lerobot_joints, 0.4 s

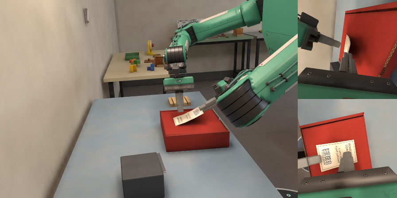R joints 70 30 -89 106 76 -67 -14, 510 -4 112, -1 34 -94, 100 0 -1, 0. L joints 58 14 -113 124 -11 -113 18, 425 2 109, 89 1 -45, -45 1 -89, 0. Torso joints 683. Base. Camera 645 960 492, -2 -95 -32, -100 4 -6
{"right_j1.pos": 69.9, "right_j2.pos": 29.6, "right_j3.pos": -89.0, "right_j4.pos": 106.2, "right_j5.pos": 75.7, "right_j6.pos": -66.9, "right_j7.pos": -14.1, "right_grip.pos": 0, "left_j1.pos": 58.0, "left_j2.pos": 14.2, "left_j3.pos": -112.9, "left_j4.pos": 124.4, "left_j5.pos": -11.0, "left_j6.pos": -113.4, "left_j7.pos": 17.9, "left_grip.pos": 0, "t1.pos": 682.5, "forward.pos": 0.0, "left.pos": 0.0, "turn_left.pos": 0.0}

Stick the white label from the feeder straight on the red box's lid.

{"right_j1.pos": 67.7, "right_j2.pos": 28.1, "right_j3.pos": -89.9, "right_j4.pos": 103.8, "right_j5.pos": 73.7, "right_j6.pos": -65.2, "right_j7.pos": -14.7, "right_grip.pos": 2, "left_j1.pos": 55.5, "left_j2.pos": 13.9, "left_j3.pos": -115.0, "left_j4.pos": 122.1, "left_j5.pos": -13.6, "left_j6.pos": -112.5, "left_j7.pos": 19.4, "left_grip.pos": 0, "t1.pos": 682.5, "forward.pos": 0.0, "left.pos": 0.1, "turn_left.pos": 0.0}
